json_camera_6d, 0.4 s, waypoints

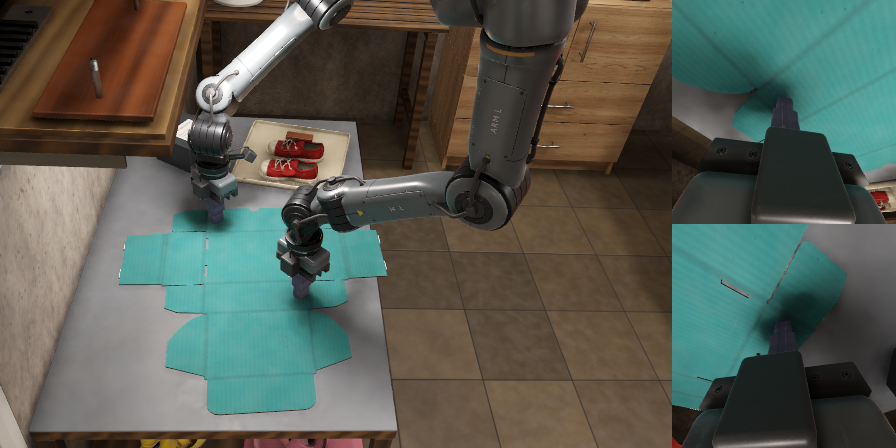R -264 -18 1435, -8 75 66, -75 -48 46, 0. L -69 131 1288, -7 75 66, -75 -48 46, 0. Base. Camera 964, 8 -75 -66
{"right": {"position": [-0.264, -0.018, 1.435], "rotation": [-0.658, 0.455, -0.600, -0.749, -0.478, 0.459], "gripper": 0.000}, "left": {"position": [-0.069, 0.131, 1.288], "rotation": [-0.662, 0.458, -0.593, -0.746, -0.479, 0.463], "gripper": 0.000}, "base": [0.000, 0.000, 0.000]}

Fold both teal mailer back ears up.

{"right": {"position": [-0.241, -0.016, 1.442], "rotation": [-0.805, 0.342, -0.484, -0.588, -0.564, 0.580], "gripper": 0.000}, "left": {"position": [-0.101, 0.156, 1.262], "rotation": [-0.805, 0.344, -0.484, -0.589, -0.568, 0.575], "gripper": 0.000}, "base": [0.000, 0.000, 0.000]}
